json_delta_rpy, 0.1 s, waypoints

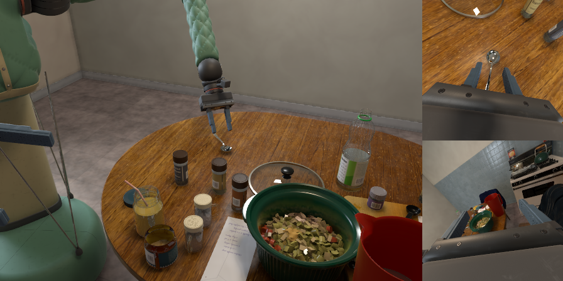R 932 -42 405, 66 74 -8, 72 -66 -22, 110. L 510 603 64, 60 -22 -77, -34 -94 0, 46. Camera 1339 -67 652, -69 52 -51, 60 80 -1

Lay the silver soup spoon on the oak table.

{"right": {"position": {"x": -0.5, "y": -0.4, "z": 0.5}, "rotation": {"roll": -0.5, "pitch": -0.3, "yaw": 0.3}}, "left": {"position": {"x": -19.4, "y": 5.8, "z": 60.6}, "rotation": {"roll": -0.4, "pitch": 0.3, "yaw": 0.0}, "grip": 0.53}}
